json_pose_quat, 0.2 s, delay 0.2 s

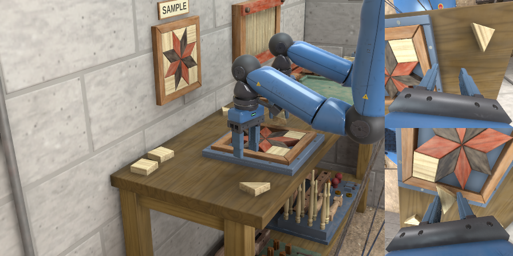R 419 -99 75, 1 -1 -100, 90 44 0, 39. L 397 192 68, 0 0 -100, 27 96 0, 52. Base. Camera -103 1246 580, 50 -79 -36, -85 -52 -4
{"right": {"position": [0.419, -0.099, 0.075], "rotation": [0.005, 0.527, 0.850, -0.002], "gripper": 0.039}, "left": {"position": [0.397, 0.192, 0.068], "rotation": [0.002, 0.137, 0.991, -0.001], "gripper": 0.052}, "base": [0.000, 0.000, 0.000]}

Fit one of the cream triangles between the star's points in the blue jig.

{"right": {"position": [0.359, -0.011, 0.073], "rotation": [0.000, 0.668, 0.744, 0.002], "gripper": 0.035}, "left": {"position": [0.344, 0.265, 0.064], "rotation": [0.001, -0.134, 0.991, 0.000]}}
